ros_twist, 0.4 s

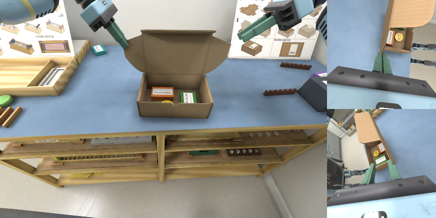R 637 -185 1106, -7 77 -63, 96 -11 -25, 35. L 645 167 1068, 2 -50 -87, -100 -3 0, 2. Base. Camera 205 6 1268, 66 5 -75, 8 -100 0

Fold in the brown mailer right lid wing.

right_twist: {linear: {x: 0.036, y: 0.008, z: -0.008}, angular: {x: -0.72, y: -0.51, z: 0.38}}
right_gripper: {position: 0.035}
left_twist: {linear: {x: 0.000, y: 0.000, z: 0.000}, angular: {x: 0.00, y: 0.00, z: 0.00}}
left_gripper: {position: 0.000}
cmd_vel: {linear: {x: 0.000, y: 0.000}, angular: {z: 0.000}}
